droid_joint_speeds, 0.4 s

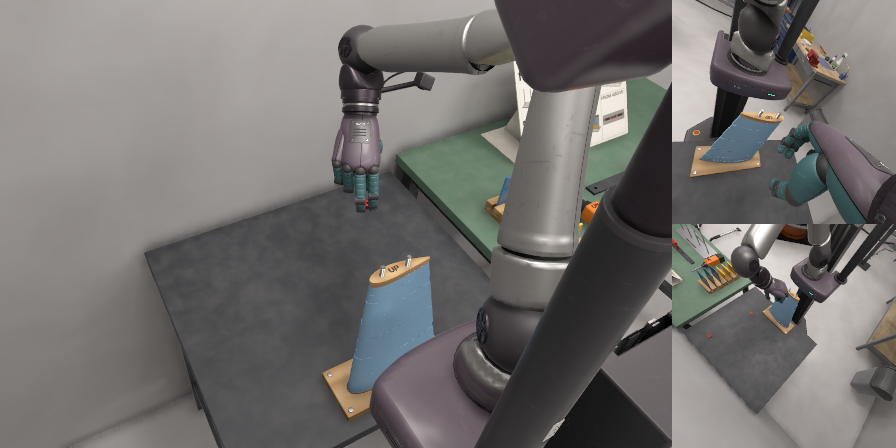R joints 31 31 39 91 3 95 -135, 415 16 401, -6 -7 -100, -82 57 1, 37, tips 15 21 124, 24 73 125, 6 73 126, -10 40 66, -21 39 60. Torso joints 778. Base. Camera -170 432 1041, 60 -37 -71, -48 -88 4

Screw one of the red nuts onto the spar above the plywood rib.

[0.11, 0.39, -0.27, -0.34, 0.28, -0.44, 0.53, 0.61, 0.000, 0.000, 0.000, 0.000, 0.000, 0.000, 0.000, 0.000, 0.000, 0.000, 0.000, 0.000, 0.000, 0.000, 0.000, 0.000, 0.000, 0.000, 0.000]
